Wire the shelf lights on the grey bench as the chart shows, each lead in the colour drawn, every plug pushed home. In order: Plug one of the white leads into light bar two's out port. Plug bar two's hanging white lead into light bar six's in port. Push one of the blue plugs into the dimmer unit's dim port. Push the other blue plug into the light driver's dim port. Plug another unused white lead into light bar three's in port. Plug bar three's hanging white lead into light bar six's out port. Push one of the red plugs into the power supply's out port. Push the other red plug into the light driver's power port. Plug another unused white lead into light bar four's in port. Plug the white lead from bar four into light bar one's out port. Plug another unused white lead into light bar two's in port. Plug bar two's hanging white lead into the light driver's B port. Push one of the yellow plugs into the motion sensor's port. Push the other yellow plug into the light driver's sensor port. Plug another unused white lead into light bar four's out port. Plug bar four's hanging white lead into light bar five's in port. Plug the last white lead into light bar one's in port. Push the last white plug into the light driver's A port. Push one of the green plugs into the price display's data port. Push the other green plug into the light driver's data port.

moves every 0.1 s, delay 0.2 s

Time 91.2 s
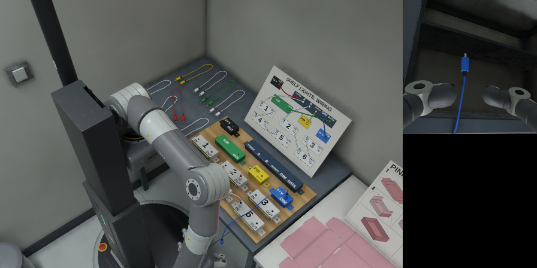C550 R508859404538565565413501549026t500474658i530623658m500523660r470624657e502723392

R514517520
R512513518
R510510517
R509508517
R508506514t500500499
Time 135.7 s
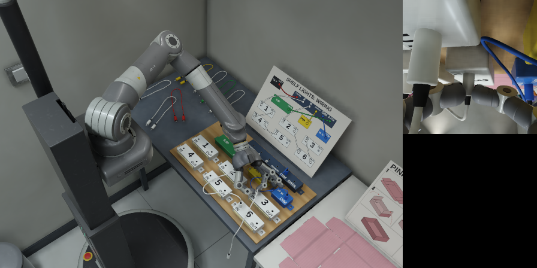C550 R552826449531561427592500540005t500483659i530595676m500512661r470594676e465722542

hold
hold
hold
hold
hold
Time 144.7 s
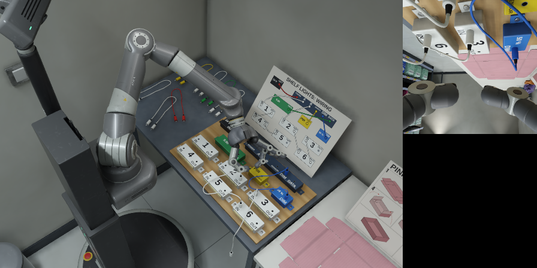C550 R546804460530563428593497537026t500474658i530625657m500524660r470624657e442716538

R495500491511510491500
R495500490512511491500
R495500490512511491500
R495500490511512491500
R495500491511512492500
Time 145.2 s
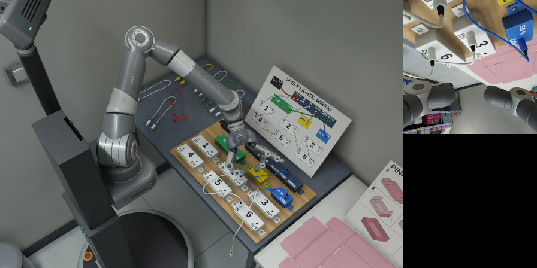C550 R544804455529571436596476516030t500472658i530625657m500526660r470624657e443709533

R495500491511512492500
R496500490511513492500
R495500490511513493500
R495500490511513493500
R496500491511513493500
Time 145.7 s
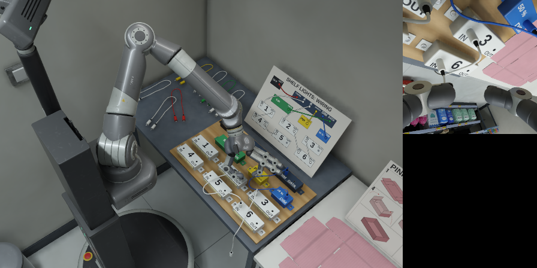C550 R541804450527579445591460486030t500472658i530625657m500526660r470624657e446701527

R495500490511514493500
R495500490511514494500
R495500491511514494500
R495501490511514495500
R495501490510514495500e508491487
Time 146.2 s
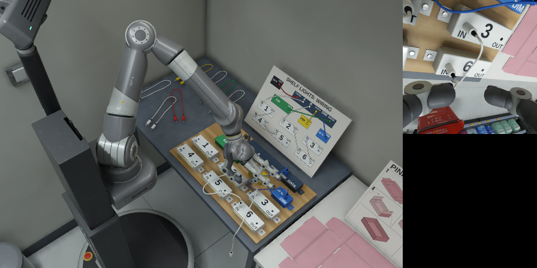C550 R538804445524586456577455454030t500472658i530625657m500526660r470624657e449693519

R496500490510515495500e507492488
R496500491510515496500e507491486
R495500490511515496500e508491485
R495500490510515496500e508492486
R495500491510515497500e508492486
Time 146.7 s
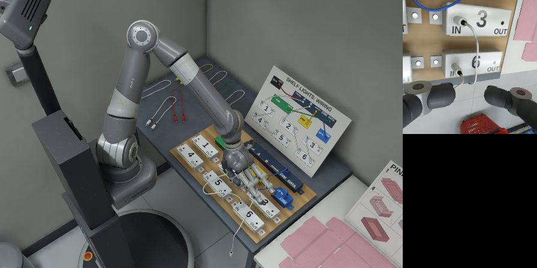C550 R536805440522592467555461427030t500472658i530625657m500526660r470624657e453688511

R495500491510515498500
R495501490510515498500
R495501490510516498500
R495500490509516498500
R496500490509516499500
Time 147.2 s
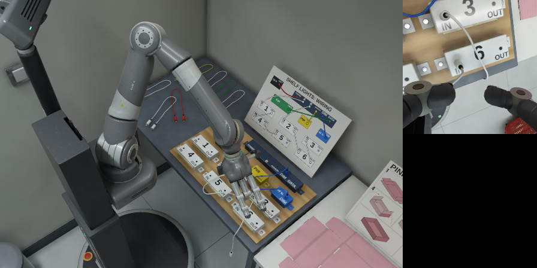C550 R533805435519596479528475407030t500472658i530625657m500526660r470624657e458685503

R495500491509516500500
R495501490509516499500
R495501490509516499500
R495501490509516499500
R496501490509516499500
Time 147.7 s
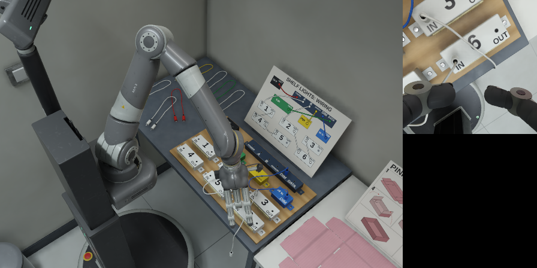C550 R530806430517598491497491400030t500472658i530625657m500526660r470624657e464684497

R495501490509516499500
R495501490508516498500
R494502491508516498500
R494502491509517498500
R495502490509517497500
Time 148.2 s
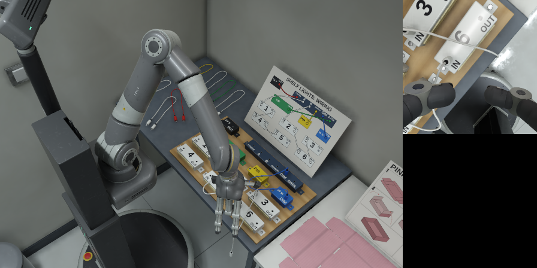C550 R527806425519598502466509406030t500472658i530625657m500526660r470624657e469683490

R495502490508516497500
R494502491509515498500
R494502491509516499500
R495502490509516499500
R495502490510515499500
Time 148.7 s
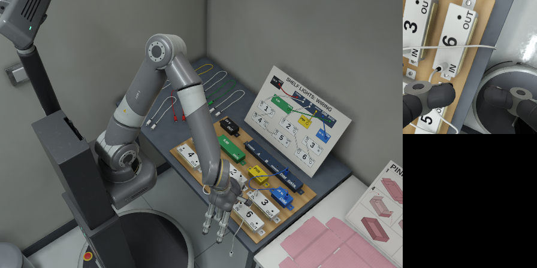C550 R524807420525596512439526425030t500472658i530625657m500526660r470624657e473682482

R494502490510515499500
R494502490510516500500
R495503491510516500500
R495503491510515500500
R495502490511515501500
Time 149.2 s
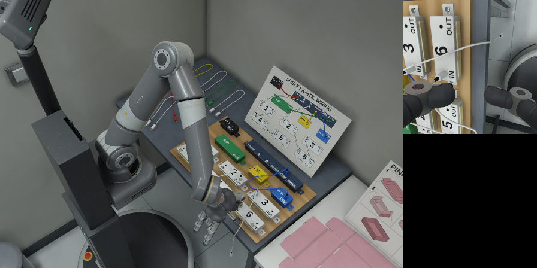C550 R521809415532592522420538454030t500472658i530625657m500526660r470624657e479683473

R495502490511515501500
R494502491511514501500
R494502491511514501500
R495502490512514502500
R495503490512514502500
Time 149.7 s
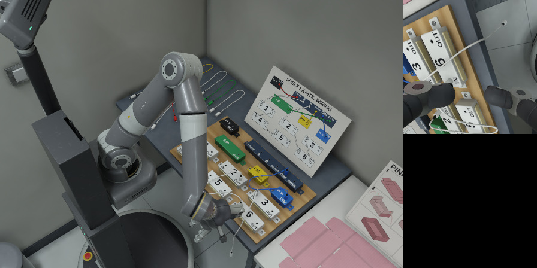C550 R518810410538587530411543487030t500472658i530625657m500526660r470624657e485686462

R494503491512514503500
R494502491512514503500
R495502491512513503500
R495503490513513503500
R495503490513513503500
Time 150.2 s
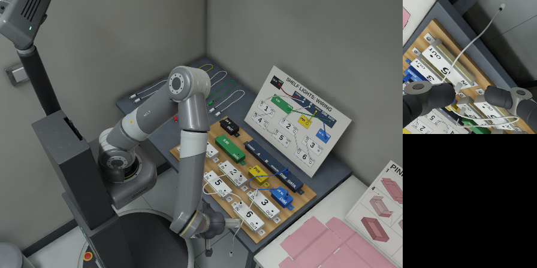C550 R515811405544581539410538522030t500472658i530625657m500526660r470624657e490690450

R494502490513512504500
R494502491513512504500
R494503491513512504500
R495503491513512505500
R495504491513511505500
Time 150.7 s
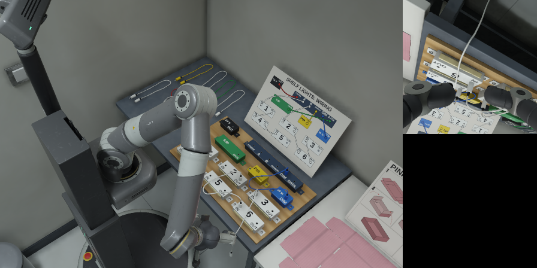C550 R513812400549574547417522552030t500472658i530625657m500526660r470624657e494696437

R495513491513510504500
R495524492512509504500
R498538495507506503500
R500549498
R500554500
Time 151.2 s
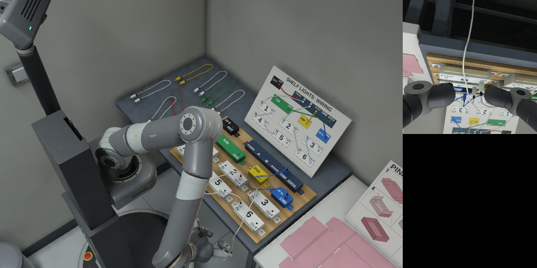C550 R510821395553566554428500570030t500472658i530625657m500526660r470624657e500708423

R499555500e518547484
R499554500
R500554501
R500551500
R499547500
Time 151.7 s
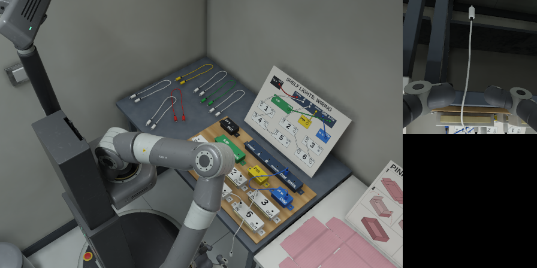C550 R510851395553565554429499570030t500472658i530625657m500526660r470624657e508734412

R499536500
R500525500
R500513500
hold
hold
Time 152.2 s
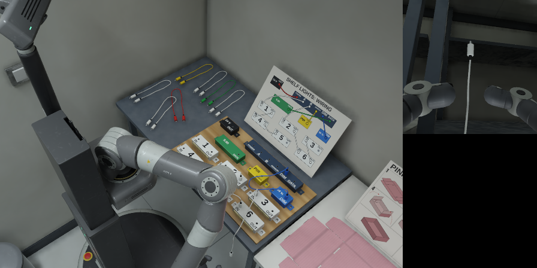C550 R510871395553565554429500570030t500472658i530625657m500526660r470624657e510749408

hold
R505508507t500502500m500499500
R511517513500500499500m500498500
R517525520
R520530524500500499500
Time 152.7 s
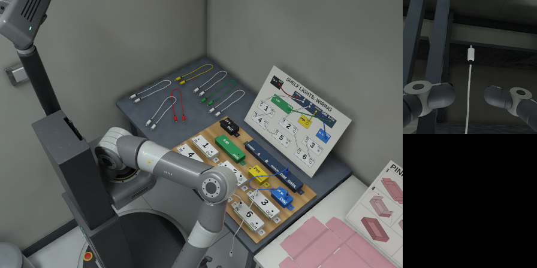C550 R512874397553566554429500570029t500473657i530625657m500526660r470624657e511752410

R521529524500500499500
R519525522
R516518518
R515513516
R514510515e505509516
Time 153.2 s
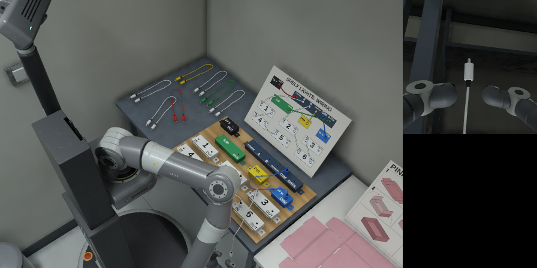C550 R522889409554564555428501570027t500474658i530625657m500524660r470624657e515763419

R512508513e505506516
R507504508e503503510
Re501500503
R500499500
R500500500
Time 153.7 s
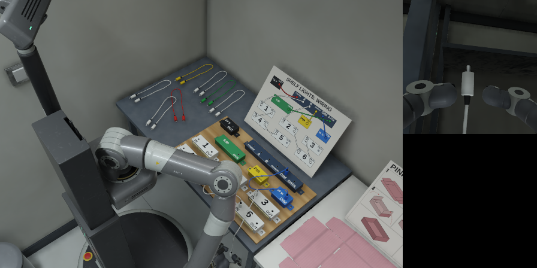C550 R528893415554565554429501570027t500474658i530625657m500524660r470624657e517766425

Rt500499500
R501501501t500501499i500498501m500496498r500499500
Rt500502500i500499500m500496500r500500499
R501500501t500504500i500501500m500495500r500501499
Rt500504501m500496501
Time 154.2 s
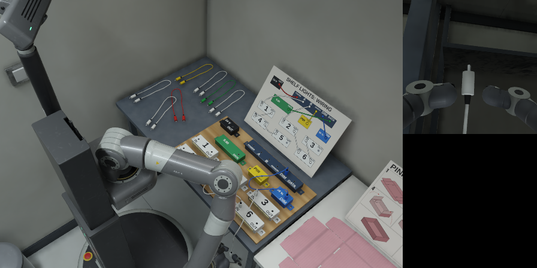C550 R529893415554565554429501570025t500474657i530623658m500522659r470622659e518766425

R500500500t500504500m500495500
Rt500504500m500495500
Rt500504500m500495500
Rt500504500m500495500
Rt500500499m500499499
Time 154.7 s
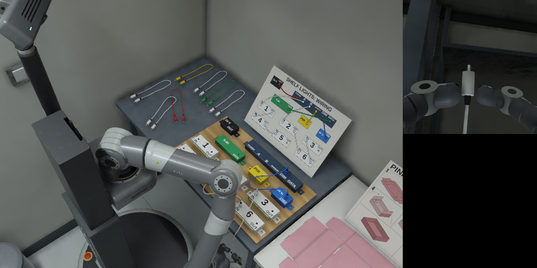C550 R529893415554565554429501570013t500479658i530625657m500515660r470622659e518766425

Rt500505496i500496503m500490494r500500499
Rt500510493i500493506m500482488r500496503
Rt500514492i500493506m500477485r500493506
Ri500492506r500493505
Rt500514493i500492506m500477486r500495504
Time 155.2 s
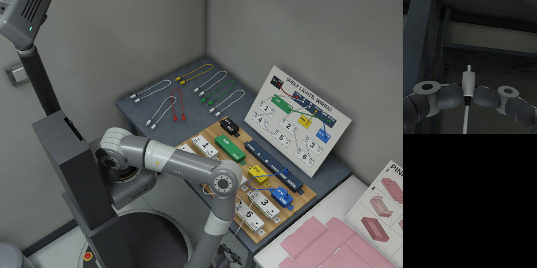C550 R529893415554565554429501570007t500481657i530620661m500512659r470617664e518766425

Ri500492506r500496503
Ri500492505r500494504
R499499499t500514492i500492505r500497502
R493494495i500492505
R486487489i500492505r500498501
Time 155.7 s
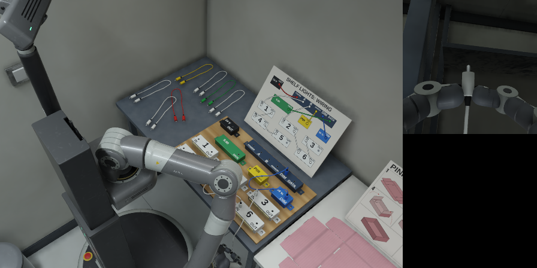C550 R529893415554565554429501570007t500482657i530608669m500512659r470608670e518766425

R478479482i500492504
R474473478501500499500
R475466480r500497502
R479458483i500497501r500497502
R487452491e494461497
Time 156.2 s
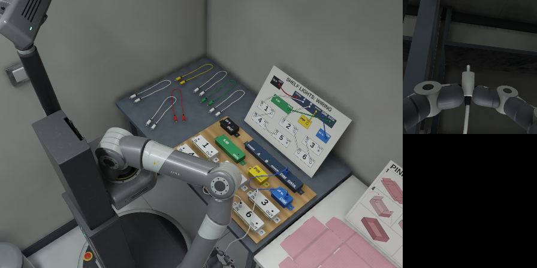C550 R518883407555564554429501571007t500482657i530597675m500512659r470605672e514756415

R495449496r500500499
R500448499
R500447500r500499500
R500447500r500495502
R500447500r500494503
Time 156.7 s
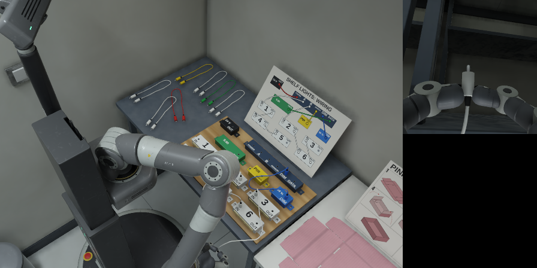C550 R513855403555565553429501571007t500482657i530595676m500512659r470603672e510731418

R500447500
R501447501r500496502
R509449504501496500500
R519453507500493501500
R532463513500489501500
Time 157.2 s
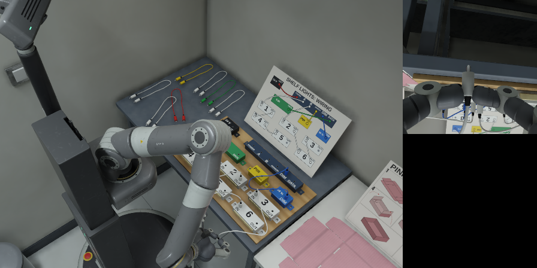C550 R513826403554565554429501570007t500482657i530595676m500512659r470596676e501706429

R542473517501485501500
R547479519501484501500
R547480519501484501500
R546483519502484500500
R544492518503486499500
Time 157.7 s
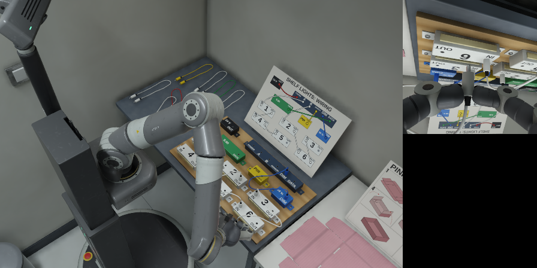C550 R533809411538566565414499551007t500482657i530595676m500512659r470595676e499700442

R530514512502491499500
R514532506501496499500
R504533502
R500525500
R499513500500501499500
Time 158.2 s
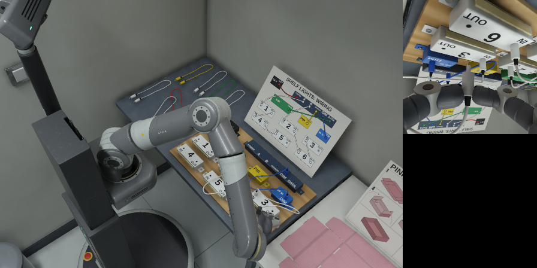C550 R549814418524564573406497533007t500482657i530595676m500512659r470595676e506711441

hold
hold
hold
hold
hold
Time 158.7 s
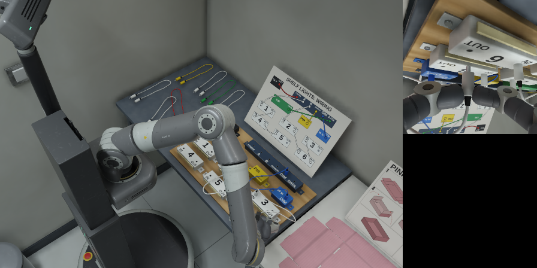C550 R549819418525563573406498534007t500482657i530595676m500512659r470595676e508713440

R499504499
R499508499
R500509499
R500508500
R499506500
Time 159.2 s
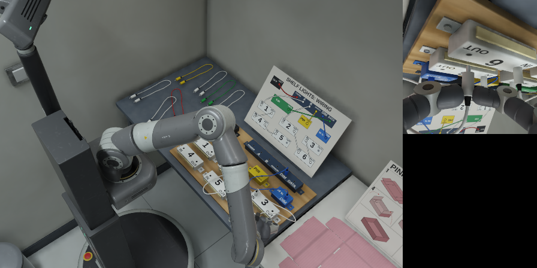C550 R549821418525563573406498534007t500482657i530595676m500512659r470595676e508714439

R500505500
R500504500
R500503500
R500502500
hold
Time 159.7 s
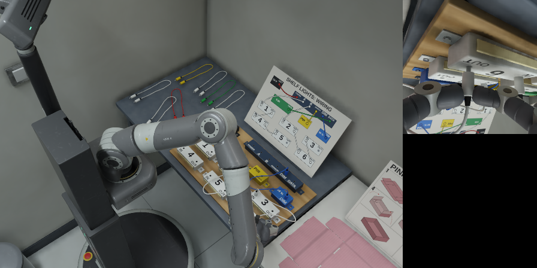C550 R549824418525563573406498534007t500482657i530595676m500512659r470595676e509716439

hold
R500503500
R500504500
R500505500e504506503
R500506501e504507503
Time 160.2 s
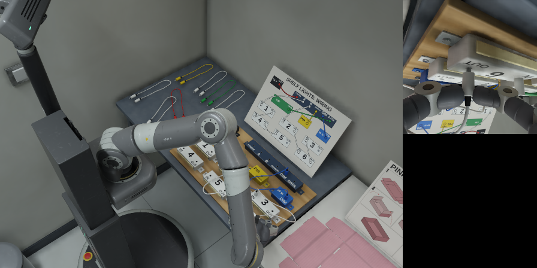C550 R549824418526563573406498534007t500482657i530595676m500512659r470595676e510717439

R500507501e502505500
R500508501t500513493m500476484r500499500
R500509501
R500508501
hold
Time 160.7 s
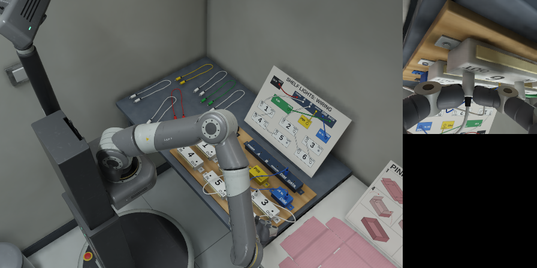C550 R549826418526563573406498534007t500482656i530595676m500512659r470594676e511718440

hold
R500504500
R500503499t500511495m500482490
Rt500504498m500493497
Rt500499500m500500501
Rt500498500m500501500
R499502500t500496500m500502500
Rt500496500m500503499
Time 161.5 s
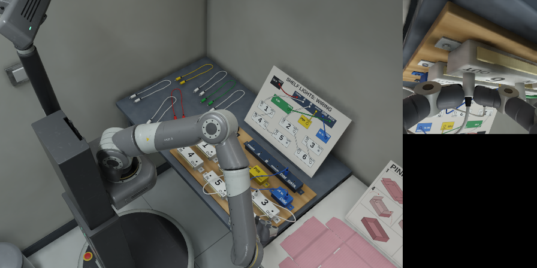C550 R549826418525564573406498534009t500481657i530595676m500514660r470594676e511719439

hold
Ri500504498m500503500r500504498
Rt500501500i500515492m500503500r500515492
R500500500t500501501i500520489r500517491
Ri500519488m500502500r500516490
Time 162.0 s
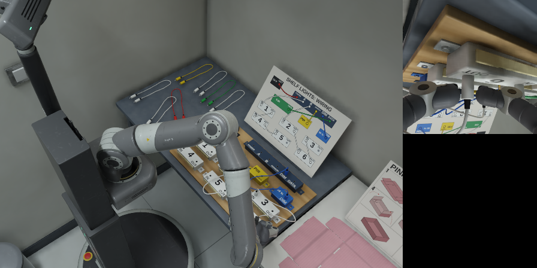C550 R549827418525563573406498534017t500477656i530597675m500517660r470596675e511719439

Ri500515489r500514490
Ri500510492r500512491
R500498499t500498501i500507494m500502501
R499490496r500506495
R497480491t500498500
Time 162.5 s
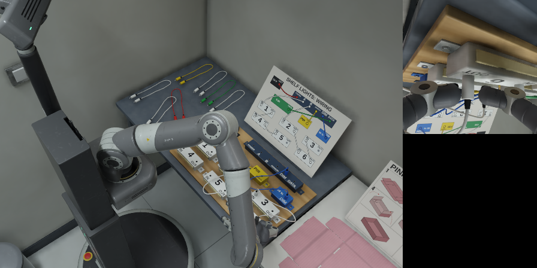C550 R549827418525563573406498534018t500478657i530622659m500520660r470620660e510718439

R493471482t500499500m500501500
R490465476
R488459485
R487455503499499500500
R485463523495498500500
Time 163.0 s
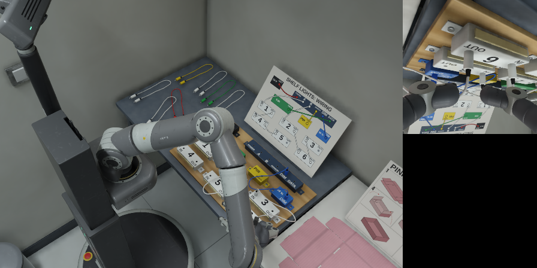C550 R546812409526564573406498535022t500476658i530624657m500521660r470624657e503707436

R483475536492498500500
R483486539490498500500e473468545
R484494535489497500500e473473541
R485498533489497500500
R487499531490497500500
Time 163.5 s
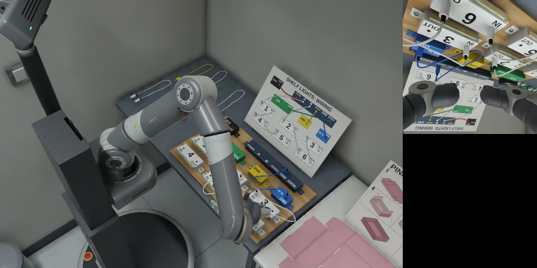C550 R537797424525573564405504532022t500476658i530624657m500521660r470624657e489689457

R488499529491497500500
R488500527491498500500
R488500527491498501500
R489499526491497501500
R490499524491497500500
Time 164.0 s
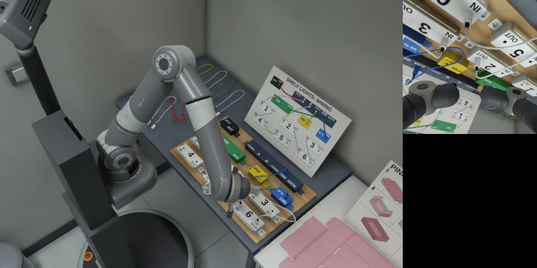C550 R530797440523583550404510527022t500476658i530624657m500521660r470624657e473680476

R490499523492498500500
R489500523492498501500
R490500524492498501500
R490500525492498501500e474507535
R489500525492498501500e476516544
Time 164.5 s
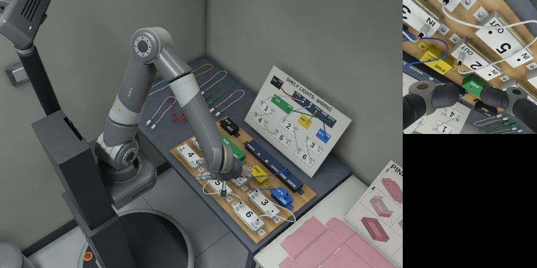C550 R524797453520591537403513521022t500476658i530624657m500521660r470624657e456678492

R489500524492497500500e478525550
R489501526492497501500e474529551
R487500531491497501500
R485500534489497501500
R483500538488496501500
